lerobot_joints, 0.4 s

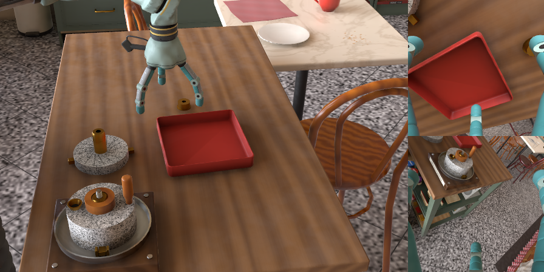R joints 13 60 38 116 -97 108 -150, 382 -359 1126, 49 78 -39, 85 -52 1, 142, tips 0 -82 147, 71 41 147, -71 41 147. L joints 96 48 -92 83 131 -114 4, 557 331 959, 1 1 -100, -36 93 0, 138, tips 0 78 147, 66 -39 146, -67 -38 146. Torso joints 327. Base. Camera 789 -715 1589, -11 81 -57, 99 14 0
{"right_j1.pos": 12.6, "right_j2.pos": 60.0, "right_j3.pos": 37.6, "right_j4.pos": 115.5, "right_j5.pos": -96.5, "right_j6.pos": 108.1, "right_j7.pos": -149.8, "right_grip.pos": 100, "right_thumb_x.pos": 0.0, "right_thumb_y.pos": -81.8, "right_thumb_z.pos": 146.7, "right_index_x.pos": 70.7, "right_index_y.pos": 40.8, "right_index_z.pos": 146.7, "right_middle_x.pos": -70.7, "right_middle_y.pos": 40.8, "right_middle_z.pos": 146.7, "left_j1.pos": 96.2, "left_j2.pos": 47.6, "left_j3.pos": -91.8, "left_j4.pos": 82.8, "left_j5.pos": 130.6, "left_j6.pos": -113.6, "left_j7.pos": 3.6, "left_grip.pos": 97, "left_thumb_x.pos": 0.0, "left_thumb_y.pos": 77.8, "left_thumb_z.pos": 147.0, "left_index_x.pos": 66.1, "left_index_y.pos": -38.6, "left_index_z.pos": 146.5, "left_middle_x.pos": -66.6, "left_middle_y.pos": -38.0, "left_middle_z.pos": 146.5, "t1.pos": 327.4, "forward.pos": 0.0, "left.pos": 0.0, "turn_left.pos": 0.0}

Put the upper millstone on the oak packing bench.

{"right_j1.pos": 12.6, "right_j2.pos": 60.0, "right_j3.pos": 37.6, "right_j4.pos": 115.5, "right_j5.pos": -96.5, "right_j6.pos": 108.1, "right_j7.pos": -149.8, "right_grip.pos": 100, "right_thumb_x.pos": 0.0, "right_thumb_y.pos": -81.8, "right_thumb_z.pos": 146.7, "right_index_x.pos": 70.7, "right_index_y.pos": 40.8, "right_index_z.pos": 146.8, "right_middle_x.pos": -70.7, "right_middle_y.pos": 40.8, "right_middle_z.pos": 146.8, "left_j1.pos": 102.5, "left_j2.pos": 35.9, "left_j3.pos": -94.6, "left_j4.pos": 89.4, "left_j5.pos": 137.2, "left_j6.pos": -113.7, "left_j7.pos": 17.6, "left_grip.pos": 98, "left_thumb_x.pos": 0.0, "left_thumb_y.pos": 76.9, "left_thumb_z.pos": 147.0, "left_index_x.pos": 66.6, "left_index_y.pos": -38.7, "left_index_z.pos": 146.4, "left_middle_x.pos": -67.0, "left_middle_y.pos": -38.1, "left_middle_z.pos": 146.3, "t1.pos": 327.4, "forward.pos": 0.1, "left.pos": 0.1, "turn_left.pos": 0.0}
